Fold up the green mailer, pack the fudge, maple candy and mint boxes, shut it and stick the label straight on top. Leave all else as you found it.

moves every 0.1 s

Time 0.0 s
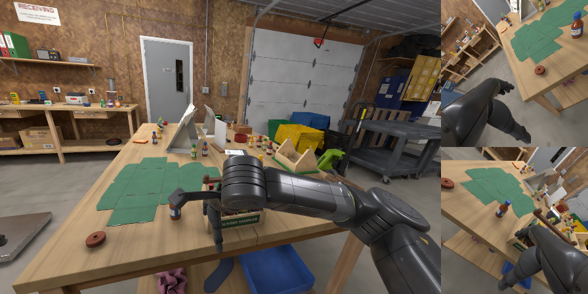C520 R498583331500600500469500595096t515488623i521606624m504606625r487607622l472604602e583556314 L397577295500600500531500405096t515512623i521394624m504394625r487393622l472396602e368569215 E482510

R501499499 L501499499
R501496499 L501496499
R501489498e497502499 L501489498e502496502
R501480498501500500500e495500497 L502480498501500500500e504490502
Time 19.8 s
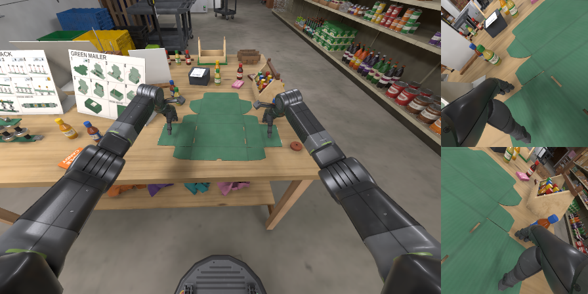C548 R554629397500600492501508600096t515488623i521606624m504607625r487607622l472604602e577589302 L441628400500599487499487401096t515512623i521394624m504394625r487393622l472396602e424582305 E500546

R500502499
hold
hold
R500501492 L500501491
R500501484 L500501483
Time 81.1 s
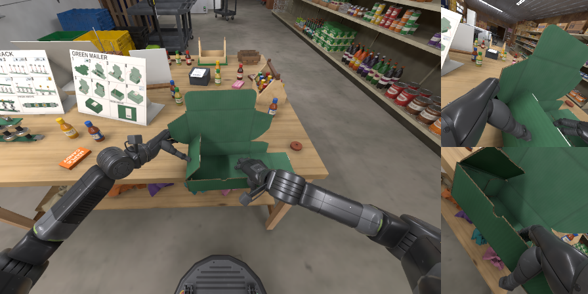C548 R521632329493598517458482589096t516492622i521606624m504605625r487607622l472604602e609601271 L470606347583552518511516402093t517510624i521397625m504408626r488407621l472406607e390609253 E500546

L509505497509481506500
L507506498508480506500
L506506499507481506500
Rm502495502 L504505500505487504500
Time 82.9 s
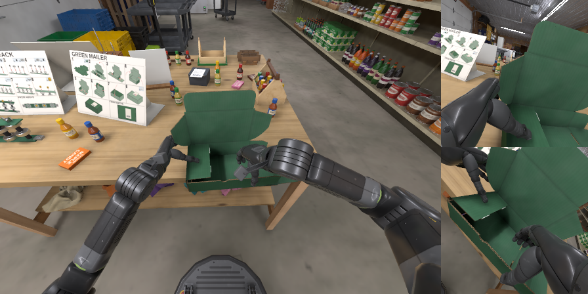C548 R519610326496600502467496594073t515499624i521587626m504588625r488587622l472593608e601593287 L472608347569555547538528412090t518508624i521397625m504409626r488407621l472406607e411626243 E500546

R471480521493516519500t500504500i500498500m500497500r500498500l500494501
R466494524494516524500t500499499i500497500r500497500l500497500
R464498523495515526500t500495500l500497500
R461502518496512528500t500501500l499503499
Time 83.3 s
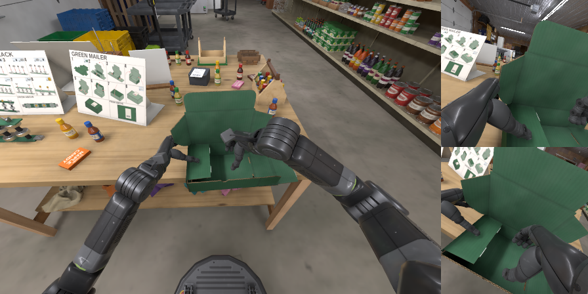C548 R506605335467594497488499599062t515508625i521584626m504585625r488585622l474583611e590599290 L472608347569555547538528412090t519508624i521397625m504409626r488407621l472406607e411626243 E500546

R459505513497508529500
R462512508498504525500
R469517505500502517500
R480522503501501509500e492517486
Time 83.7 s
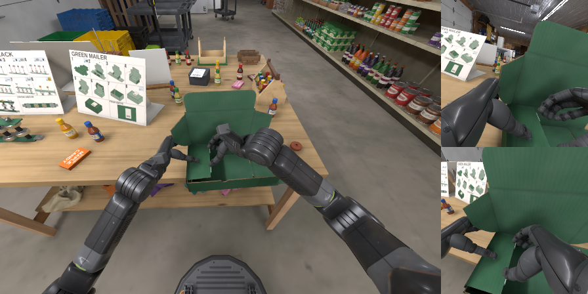C548 R490608339438579497496500600060t515509625i521584626m504585625r488585622l473583611e582610284 L472608347569555547538528412090t519508624i521397625m504409626r488407621l472406607e411626243 E500546

R489523502501501504500e497511489
R497516501
Rm499501500 Lt499503499m500486500r500491500l500491496
Lt500505498i500497499m500484499r500487500
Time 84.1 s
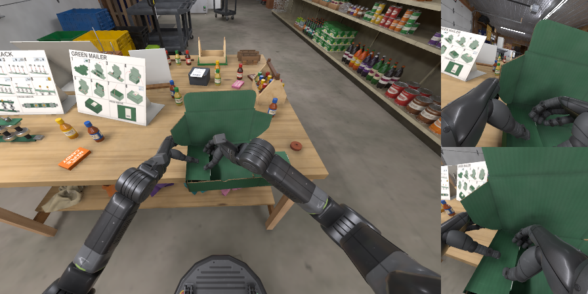C548 R487614339436576498497499600059t515509625i521584626m505583625r488585622l473583611e581612281 L472608347569555547538529412091t515508624i521397625m504406626r488405622l472404607e411626243 E500546

Ll500491496
Lt500503499i501497499m500496499r500494500
Lm500499500
hold
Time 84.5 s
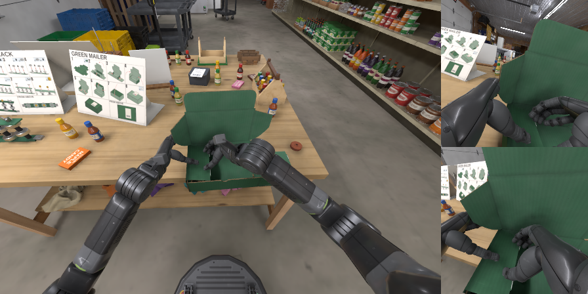C548 R487614339436577498497499600059t515509625i521584626m504584625r488585622l473583611e582612281 L472608347569555547538529412096t515512623i521393624m504394625r488393622l472397603e411626243 E500546

Rm500502501
hold
R500501499 L497498500499496500500t500489501i500501500m500504500r500506500l500505503
L492495500497490498500t500483501m500510500r500512500l500509505
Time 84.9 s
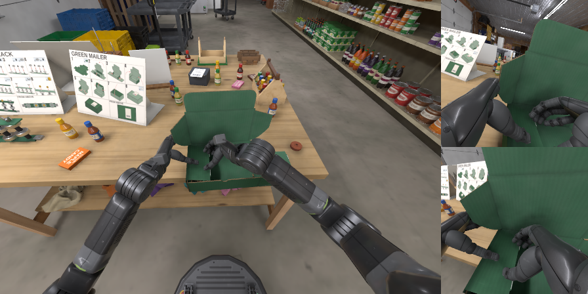C548 R487614339436577498497499600060t515509625i521584626m504584625r488585622l473583611e582613281 L472608347568555548539528412096t515510623i522394624m504395625r488394622l472398604e412626242 E500546

R500502498 L486493501495486497500t500484501m500513500r500512500l500510505
R500502498500499500500 L483492501494484496500t500486500i500498499m500513500r500512500l500510504
R499503498m499501500 L477497501493489497500t500494500m500513500r500512500l500510502
R499504499499498500500 L470503501494498497500t500495500m500512500r500512500l500505501e477492498
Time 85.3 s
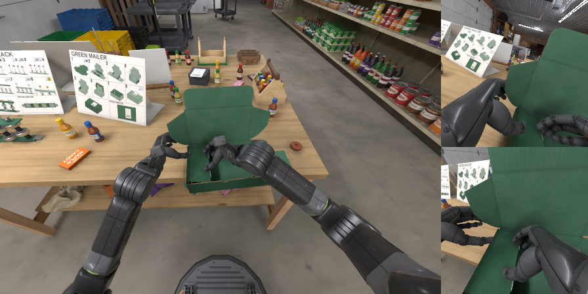C548 R486615339436577498496499600060t515509625i521584626m504586626r488585622l473583611e581613281 L464606347562556556556519419074t515491624i522393623m504411625r488411622l473412610e419629242 E500546

R499504499 L472516502497505499500m500500501r500495500l500496499
R499503499500499500500m499499500 L485532500503506502500t500488499i499506502m500499500r500492500l499490497
R498505498m500499500 L500534498506504504500t500499500i499501501m500503500r500503500l499496499
R498508498500500499500m500498500 L507521495504502505500t500499500i500505502m500505500r500507500l500503500
